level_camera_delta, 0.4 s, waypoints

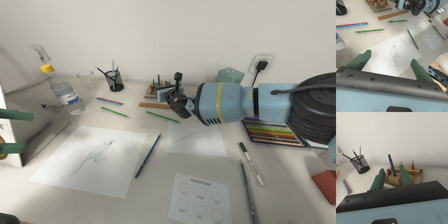R -30 278 497, -39 9 92, 92 2 39, 40. L -345 212 164, 63 65 42, 60 -6 -80, 110. Base. Camera 368, 0 68 73, 100 0 0

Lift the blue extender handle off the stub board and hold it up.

R493516518500500500489 L500500500 B500500500
